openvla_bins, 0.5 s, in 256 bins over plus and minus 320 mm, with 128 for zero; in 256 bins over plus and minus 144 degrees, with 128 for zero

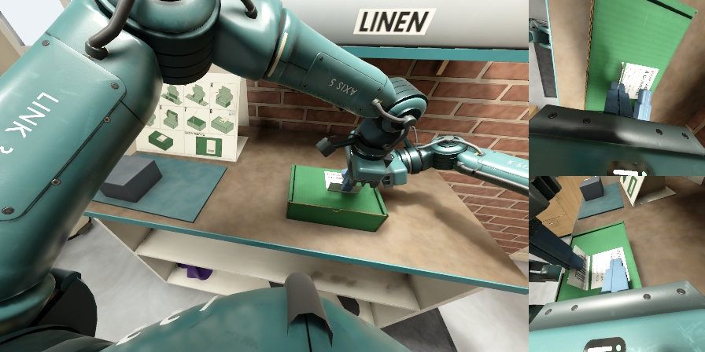R 227 -7 487, -88 22 43, 20 -64 74, 0. L 200 22 428, 4 61 79, 17 -79 59, 0. Base. Head 10 42. Camera 408, 0 -74 -67

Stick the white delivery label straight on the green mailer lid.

128 127 127 128 128 128 1 127 128 123 128 128 128 61 128 128 128 128 128
